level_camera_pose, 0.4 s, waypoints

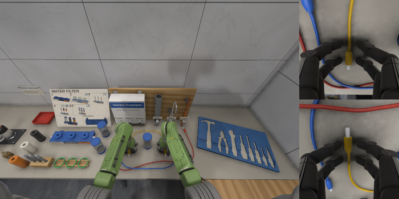R 104 814 343, 0 100 0, -100 0 0, 26, tips 18 -21 146, 18 21 146, -18 21 146, -18 -21 146. L -135 814 340, 0 100 0, 100 0 -1, 27, tips 18 22 146, 18 -21 146, -18 -21 146, -18 21 146. Base. Camera 828, 0 70 71, 100 0 0
R526703336500600500400500500026t500500500i500500500m500500500r500500500 L466703335500600500600500499027t500500500i500500500m500500500r500500500 B500500500

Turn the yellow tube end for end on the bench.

R526705336500600500400500500013t500507500i500494500m500494500r500506500 L466704335501600500600499499016t500493500i500506500m500506500r500494500
